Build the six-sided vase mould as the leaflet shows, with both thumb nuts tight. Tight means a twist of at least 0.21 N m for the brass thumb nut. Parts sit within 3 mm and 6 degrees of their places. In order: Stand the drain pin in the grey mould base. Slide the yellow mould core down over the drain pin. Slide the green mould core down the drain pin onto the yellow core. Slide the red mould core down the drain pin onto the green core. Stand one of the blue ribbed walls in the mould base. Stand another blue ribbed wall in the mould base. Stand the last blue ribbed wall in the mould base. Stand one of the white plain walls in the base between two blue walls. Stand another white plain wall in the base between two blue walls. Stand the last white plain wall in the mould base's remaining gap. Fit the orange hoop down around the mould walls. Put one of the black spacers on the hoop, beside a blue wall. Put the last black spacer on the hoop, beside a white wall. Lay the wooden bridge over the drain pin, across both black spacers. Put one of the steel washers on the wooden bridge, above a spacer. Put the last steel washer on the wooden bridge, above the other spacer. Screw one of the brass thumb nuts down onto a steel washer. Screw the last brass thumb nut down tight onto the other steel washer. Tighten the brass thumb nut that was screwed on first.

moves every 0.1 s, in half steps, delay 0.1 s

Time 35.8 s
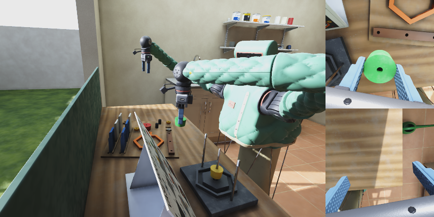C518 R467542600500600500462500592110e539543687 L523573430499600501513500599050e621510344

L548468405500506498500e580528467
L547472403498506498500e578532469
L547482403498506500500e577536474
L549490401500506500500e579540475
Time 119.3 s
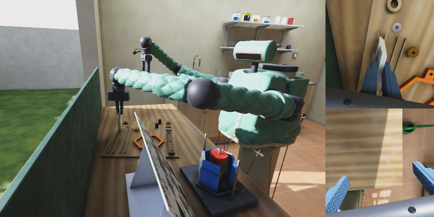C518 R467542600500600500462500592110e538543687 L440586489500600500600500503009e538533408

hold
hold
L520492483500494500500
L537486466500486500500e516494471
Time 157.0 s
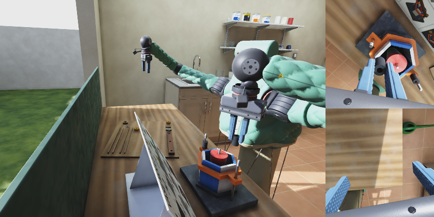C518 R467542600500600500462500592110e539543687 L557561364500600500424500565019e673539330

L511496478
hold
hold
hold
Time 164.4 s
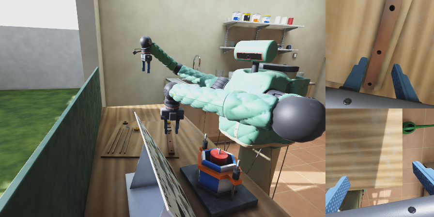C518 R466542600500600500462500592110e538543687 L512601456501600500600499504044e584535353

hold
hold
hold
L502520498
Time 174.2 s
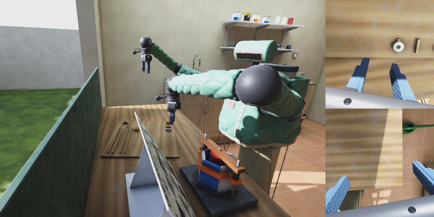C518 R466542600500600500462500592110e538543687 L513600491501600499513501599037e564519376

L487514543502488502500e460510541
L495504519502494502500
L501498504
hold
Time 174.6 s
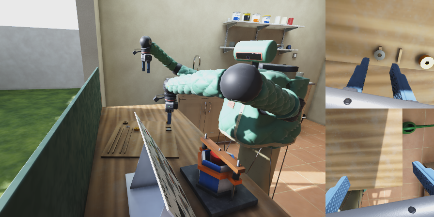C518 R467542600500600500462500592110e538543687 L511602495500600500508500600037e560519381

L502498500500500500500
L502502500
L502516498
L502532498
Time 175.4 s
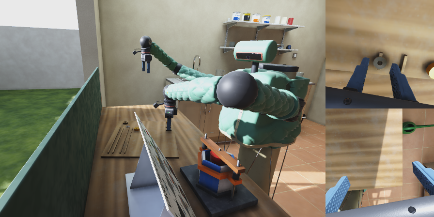C518 R467542600500600500462500592110e538543687 L511612494500600500509500600037e557526381

L502506500
hold
hold
L504498497500500500463
hold
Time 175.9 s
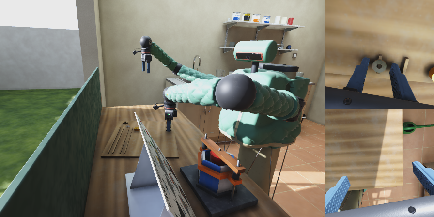C518 R467542600500600500462500592110e538543687 L511613495500600500508500600037e557526381

hold
L502496500
hold
hold
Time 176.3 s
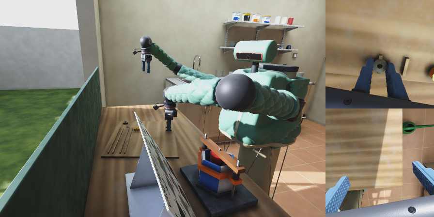C518 R467542600500600500462500592110e538543687 L511613494500600500508500600023e557526381

L502494498
L502478498e499492504
L502462500e503482504
L504458499
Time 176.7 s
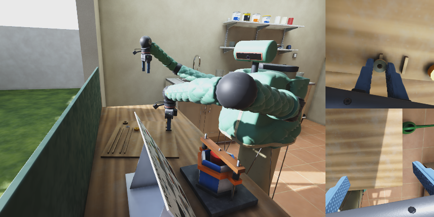C518 R467542600500600500462500592110e538543687 L511608494500600500508500600022e558523381

L504464499
L502476500
hold
hold
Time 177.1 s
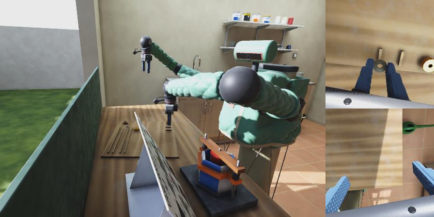C518 R467542600500600500462500592110e538543687 L511605494500600500508500600022e559521381

hold
L509488480
L518478459
L528466433e549494450
L533460418e565490439
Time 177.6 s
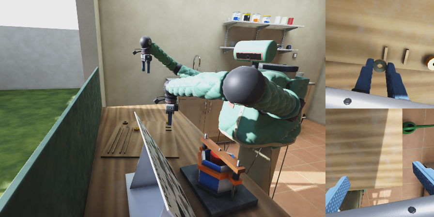C518 R467542600500600500462500592110e538543687 L514601486500600500509500600022e566520374

L536456409e575492435
L536456409e575500437
L536454407e581498438
L536454407e584500442
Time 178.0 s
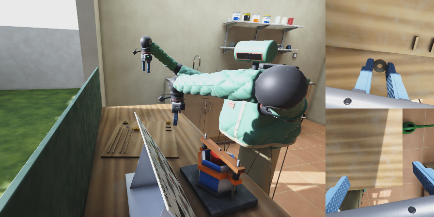C518 R467542600500600500462500592110e538543687 L520593469500600500509500600022e585518358

L536454405e587502446
L536456407e585506450
L536454405e586508454
L536456407e586510458
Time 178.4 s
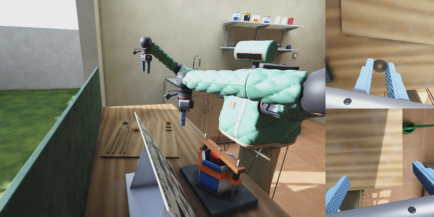C518 R467542600500600500462500592110e538543687 L528582445500600500509500600022e606519346

L536456405e587512462
L538454405e586516466
L536454407e580516471
L534456410e575518476
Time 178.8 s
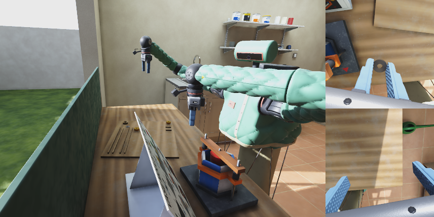C518 R467542600500600500462500592110e539543687 L536573425500600500509500600022e627522338

L535458411e575518478
L533460416e566518483
L524468437e545514489
L517478455e527510494
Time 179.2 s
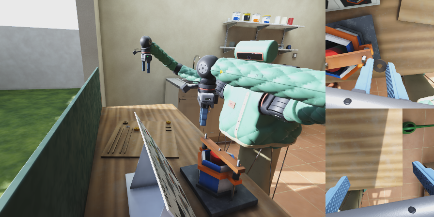C518 R467542600500600500462500592110e539543687 L542565408500600500509500600022e643525334

L509488478
L505494493
hold
L502498500
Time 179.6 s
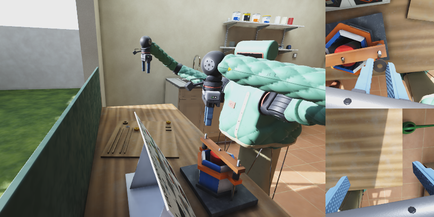C518 R467542600500600500462500592110e538543687 L543563405500600500509500600022e645526333

L502502500
L504518499
L504534499
L504538497
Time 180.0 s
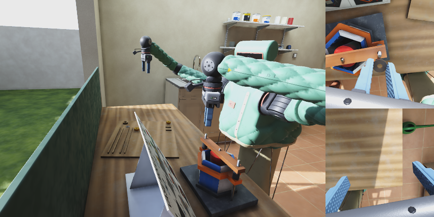C518 R467542600500600500462500592110e538543687 L543566405500600500508500600022e645528333

L502534498
L502524500500500502500
L504514499
L504510499
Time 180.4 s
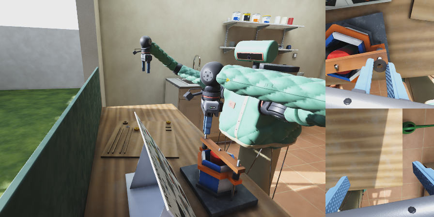C518 R467542600500600500462500592110e539543687 L543573405500600500509500600022e646530332

L504510499
L502512500
L502516500e492498501
L504516499e494500501
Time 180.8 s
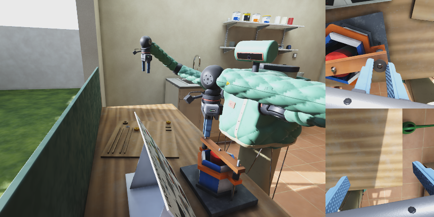C518 R467542600500600500462500592110e538543687 L543577405500600500508500600022e646531332

L504514499
L504510497
hold
L502498500
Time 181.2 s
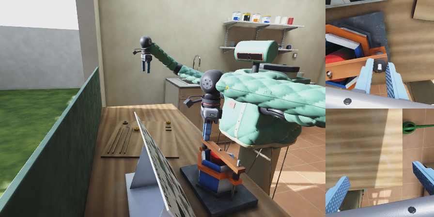C518 R467542600500600500462500592110e538543687 L543579405500600500508500600023e646532332

hold
hold
L504498499500500500515
L504498499500500500510
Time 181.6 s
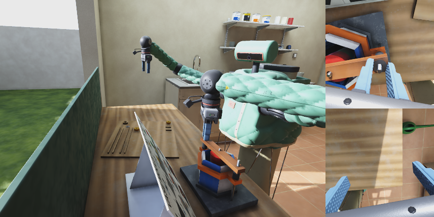C518 R467542600500600500462500592110e538543687 L543579405500600500509500600022e646532332

hold
L502498498
hold
hold
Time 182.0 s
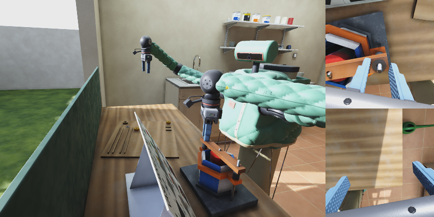C518 R467542600500600500462500592110e538543687 L543579405500600500509500600033e646532332

L504494499
L504476499
L500458502
L493450509500502500500
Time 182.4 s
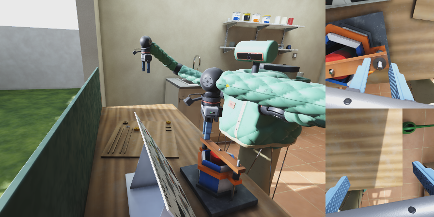C518 R467542600500600500462500592110e538543687 L543574405500600500509500600032e645530332

L483458519500506500505
L465482536500514500500e441474513
L450506553500522500500e418476519
L437520565500528500500e401482524
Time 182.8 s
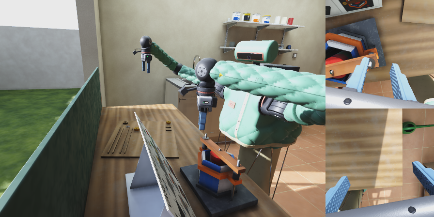C518 R467542600500600500462500592110e539543687 L533571415500600500521500598037e634525335

L434524569502530500500e395492527
L432524572502532502500e392492533
L432524572500532502500
L434524571500530502500
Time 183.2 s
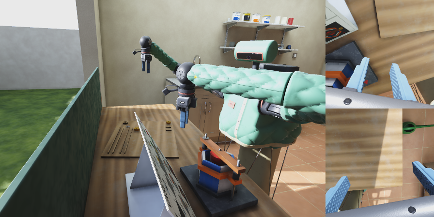C518 R466542600500600500462500592110e538543687 L520576428500600500541500591037e612522342

L432524572500530502500e394504545
L432524572500532502500e398504549
L432524572500532502500e399508553
L432524570500530502500e402512556
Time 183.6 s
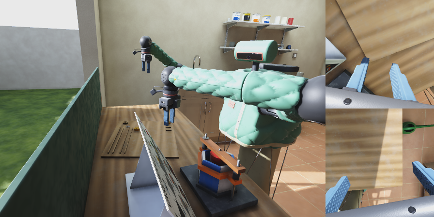C518 R467542600500600500462500592110e539543687 L504582445500600500562500579037e591523353

L432524570500530500500e402516560
L432524572500532500500e406520561
L434524569502530502500e413522562
L434522569502530502500e415524566
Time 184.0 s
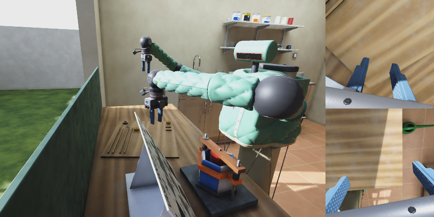C518 R466542600500600500462500592110e538543687 L489588461501600500578499562037e572525366

L434522569500532502500e418524570
L434522569500530502500e421526573
L434522569500530502500e423528577
L432524572500532502500e426530581
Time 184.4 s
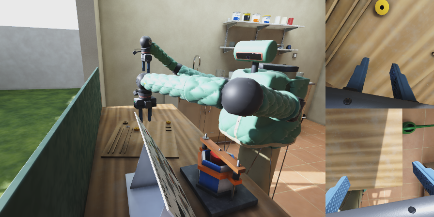C518 R467542600500600500462500592110e538543687 L474594477501600500591499542037e556529381

L430524572500532502500e428532584
L432524570500530502500e433536586
L434522569500530502500e437534589
L437522565500530502500e441534590
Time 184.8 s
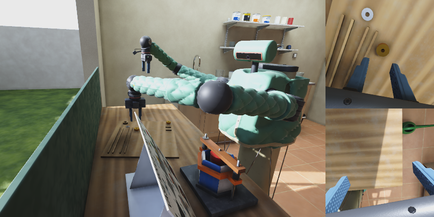C518 R467542600500600500462500592110e538543687 L458600493501600500598499519037e543535399

L443518560500526502500e451530585
L455514546500520502500
L470508529500514502500
L488502512
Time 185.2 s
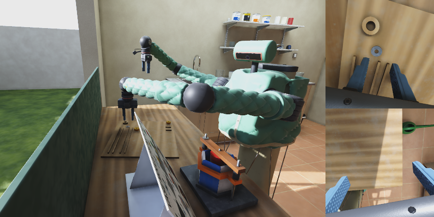C518 R466542600500600500462500592110e538543687 L448604504501600500600499503037e535539412

L498498502500502502500
hold
hold
L502514498
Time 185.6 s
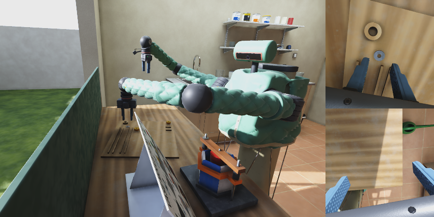C518 R467542600500600500462500592110e538543687 L447604504500600500600500502037e535540412

L502532498
L502542500
L502542500
L502532500e490522516
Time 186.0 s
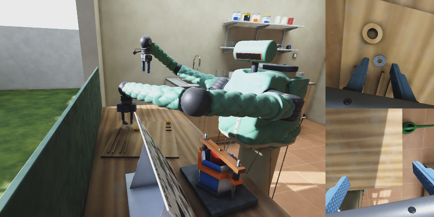C518 R467542600500600500462500592110e538543687 L447613504501600500600499502037e534545412

L504516499
L504504499
hold
hold
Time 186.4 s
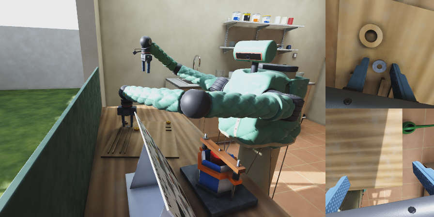C518 R467542600500600500462500592110e538543687 L447615504500600500600500502037e534545412

L502498498498500500462
hold
hold
hold
hold
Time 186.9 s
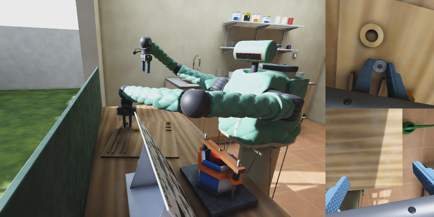C518 R467542600500600500462500592110e538543687 L447615504500600499600500502023e534545413

hold
L504494499
L504478499
L502460500
L502456500
L504462499
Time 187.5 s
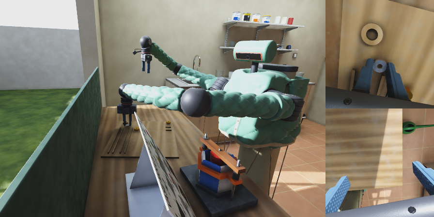C518 R467542600500600500462500592110e538543687 L447610504500600500600500502023e534543413

L504476499
L502490498
hold
hold
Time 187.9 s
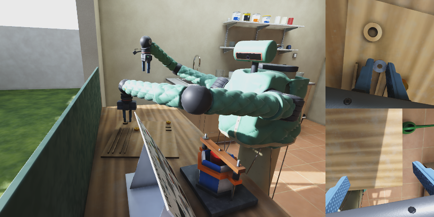C518 R467542600500600500462500592110e538543687 L447607504500600500600500502023e535541413

hold
hold
L504496499
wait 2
L517492481e506500489
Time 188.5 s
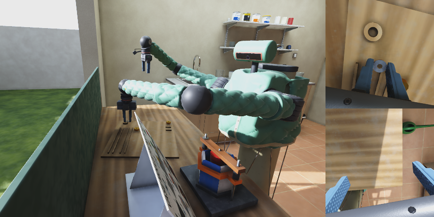C518 R467542600500600500462500592110e538543687 L447607504500600499600500502023e535541413

L534486462e517498465
L547478442e528494445
L559474428502500500500e536488434
L564472419
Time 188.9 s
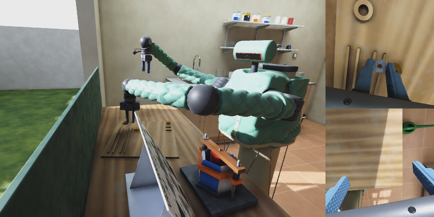C518 R467542600500600500462500592110e538543687 L456603492500600500600500502023e542537398

L566472419
L566472421e550496429
L566472419e552492433
L566472419e556490434
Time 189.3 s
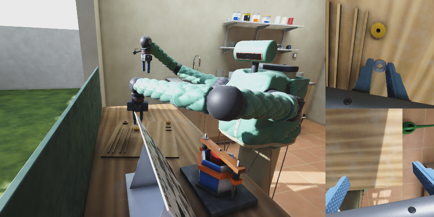C518 R467542600500600500462500592110e539543687 L470598475499600500600501502023e555535380

L568472416e560496434
L570472416e565496435
L568472416e567494439
L564470419
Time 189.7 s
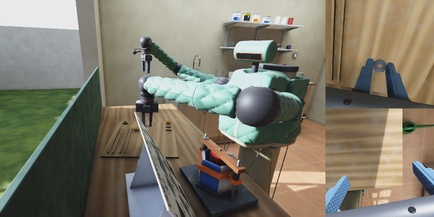C518 R467542600500600500462500592110e538543687 L486591454500600500600500502023e572532364

L564472419
L566472419e574502446
L566472419e575496452
L568472416
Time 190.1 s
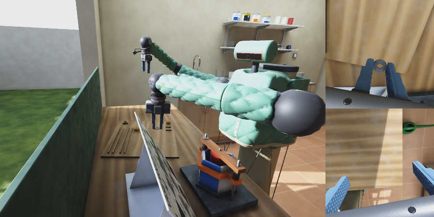C518 R467542600500600500462500592110e539543687 L498587438500600500600500502023e590531351

L568472418
L566472419
L566472417e585504462
L568474416e588504466
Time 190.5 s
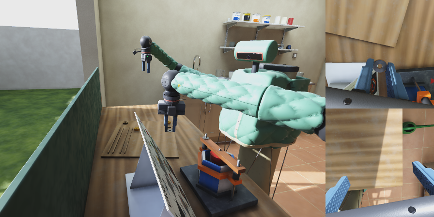C518 R467542600500600500462500592110e539543687 L512581420500600500600500502023e610532340

L568472418e588510468
L568472418e585514472
L566474417e585514476
L566474417e584514481
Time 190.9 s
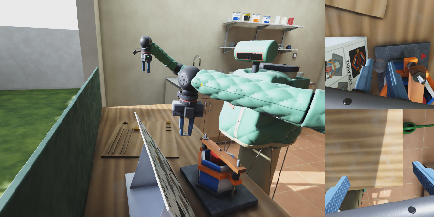C518 R467542600500600500462500592110e539543687 L528575400500600501600500502023e632535333

L566472419
L566474421
L566474419
L566472417e580518493
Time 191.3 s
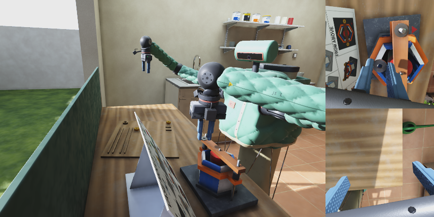C518 R467542600500600500462500592110e539543687 L542569382500600501600500502023e652540330

L566472419e576518496
L563474423e567518500
L561476425
L548482444
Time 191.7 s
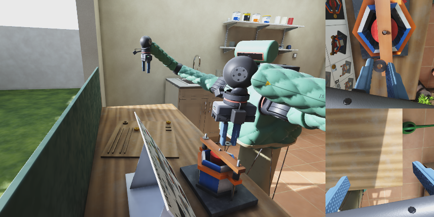C518 R467542600500600500462500592110e539543687 L555564365500600501600500502023e670544329

L533488462
L515492481
hold
hold
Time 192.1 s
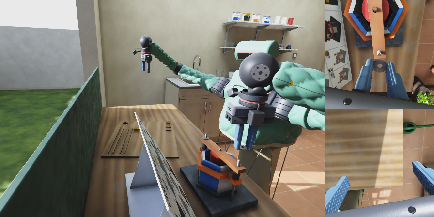C518 R467542600500600500462500592110e538543687 L558563362500600500600500502023e674546330

L502498502
hold
hold
hold
hold
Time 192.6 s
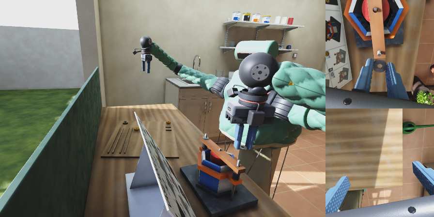C518 R467542600500600500462500592110e538543687 L558563362500600500600500502023e674546330

L500498502
hold
hold
hold
L504518499
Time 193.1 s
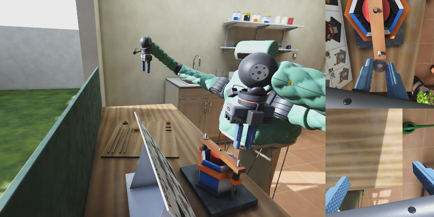C518 R467542600500600500462500592110e538543687 L557564362500600500600500502023e674546330

L504538499
L502540500
L502530502
L502522502
